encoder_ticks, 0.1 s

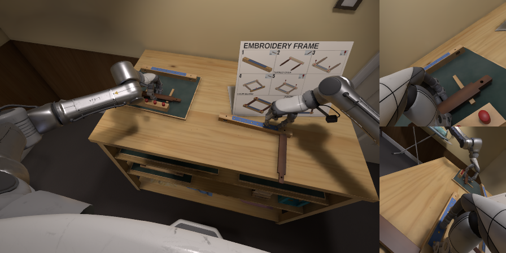R joints 40 49 -40 94 93 -71 -55, 612 -219 41, 0 4 -100, -3 100 4, 16, tips 15 28 134, 16 73 135, 7 48 80, -11 43 71. L joints 31 55 -48 103 34 -53 53, 670 302 29, 2 -11 -99, -100 8 -3, 23, tips 16 -32 133, 24 -71 135, 6 -71 135, -12 -70 132. Torso joints 745. Base. Head 13 55. Camera 125 17 632, 56 13 -82, 23 -97 0
2498,2602,1597,3123,3107,1236,1419,16,15,28,134,16,73,135,7,48,80,-11,43,71,2400,2672,1506,3218,2429,1448,2651,23,16,-32,133,24,-71,135,6,-71,135,-12,-70,132,745,0,0,2048,2197,2674

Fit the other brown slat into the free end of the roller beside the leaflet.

2496,2601,1597,3121,3108,1237,1416,17,15,28,134,16,74,135,7,47,80,-11,44,72,2404,2678,1509,3227,2435,1441,2652,8,17,-57,124,23,-55,130,6,-63,132,-12,-65,130,745,0,0,2048,2197,2674
